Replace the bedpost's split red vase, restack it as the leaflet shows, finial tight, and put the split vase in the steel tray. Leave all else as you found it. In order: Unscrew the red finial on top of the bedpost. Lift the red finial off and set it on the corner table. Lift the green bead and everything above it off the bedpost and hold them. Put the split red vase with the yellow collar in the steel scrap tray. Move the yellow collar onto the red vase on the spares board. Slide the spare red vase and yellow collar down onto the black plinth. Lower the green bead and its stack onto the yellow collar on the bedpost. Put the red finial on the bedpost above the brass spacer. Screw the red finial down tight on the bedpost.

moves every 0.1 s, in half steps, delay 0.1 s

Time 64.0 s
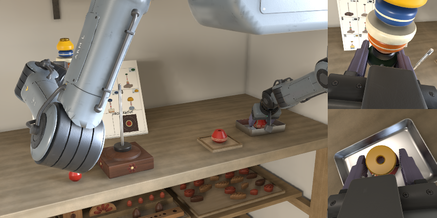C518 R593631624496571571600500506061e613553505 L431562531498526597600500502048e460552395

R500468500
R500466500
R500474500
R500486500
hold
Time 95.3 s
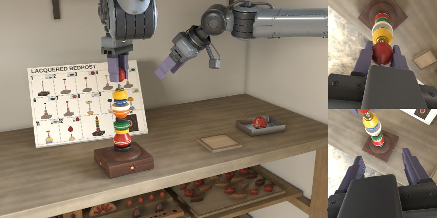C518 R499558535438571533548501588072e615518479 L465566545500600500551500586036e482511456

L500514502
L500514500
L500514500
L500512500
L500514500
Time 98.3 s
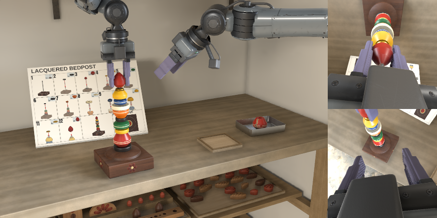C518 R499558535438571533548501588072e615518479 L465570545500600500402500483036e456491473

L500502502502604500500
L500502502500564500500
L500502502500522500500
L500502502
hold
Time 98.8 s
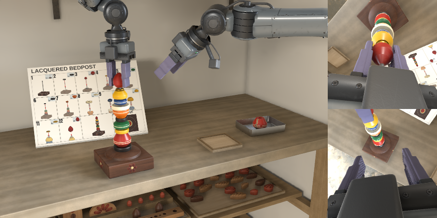C518 R499558535438571533548501588072e615518479 L465570545500600500409500541036e453488474

L501502504500500500511
hold
L500502502
hold
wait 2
L500500500500492500500
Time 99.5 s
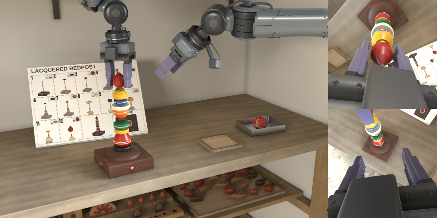C518 R499558535438571533548501588072e615518479 L465570545500600500409500541047e454488474

L500500500500454500500
L500500500500414500500
L500500500500394500500
L500500500500390500500e520524489
L500500500500390500500
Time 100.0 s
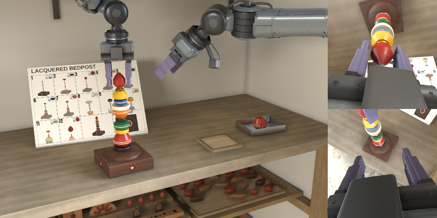C518 R499558535438571533548501588072e615518479 L465570545500600500401500487047e455490473

L500500500500392500500
L500500502500392502500
L502500500500390500500
L500500500500390500500e530526487
L500500500500392500500
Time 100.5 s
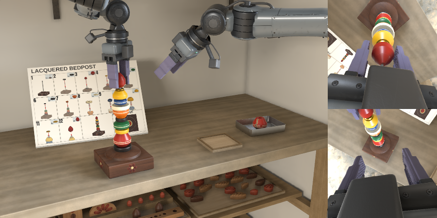C518 R499558535438571533548501588072e615518479 L465570546500600500452500412047e461496470

L502502500500392500500
L500502500498390500500
L500500500500392500500
L500498500500392502500
L500500498500392500500
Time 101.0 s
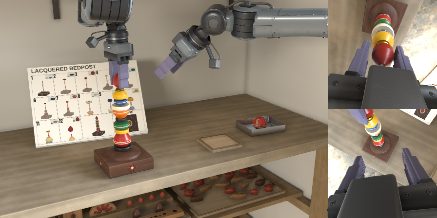C518 R499558535438571533548501588072e615518479 L465570546500600500561500421047e471503465

L500500500500392500500
L500500500500392500500
L500500500500392502500
L500500500500392502500
L500500500500392500500
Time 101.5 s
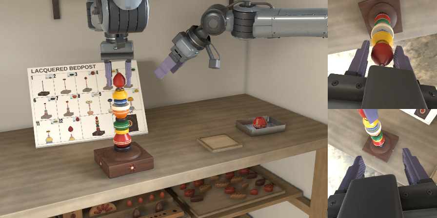C518 R499558535438571533548501588072e615518479 L465570545500600500599500513047e478508460

L500500502500392500500
L500500502500392502500
L500500500500392502500
L500500500500392500500
L500500500500392500500
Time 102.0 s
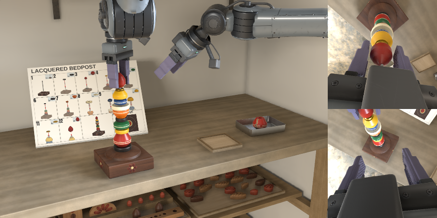C518 R499558535438571533548501588072e615518479 L465570545500600500538500592047e482510457

L500500500500392502500
L500500500500392502500
L500500500500392500500
L500500500500392500500
L500500500500392502500
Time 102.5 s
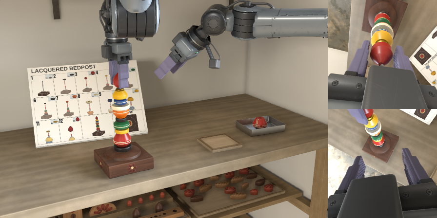C518 R499558535438571533548501588072e615518479 L465570545501600500439500579047e484510458

L500498500500392502500
L500498502500392500500e507490517
L500500500500392500500
L498500500500392500500
L500500502500392500500
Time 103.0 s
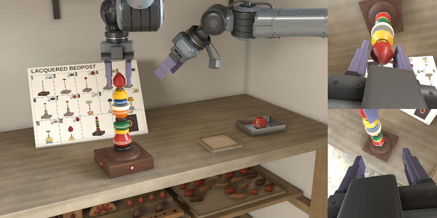C518 R499558535438571533548501588072e615518479 L465570545500600500401500487047e486507463

L500500500498398500500
L502500500498438500500
L500500500500480500500
hold
hold
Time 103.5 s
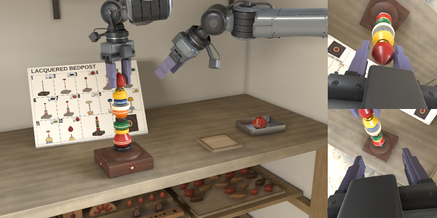C518 R499558535438571533548500588072e615518479 L465570546500600501433501426047e490503469

L500500500498502500460
L500500500498502500460
L500500500500500500460
hold
hold
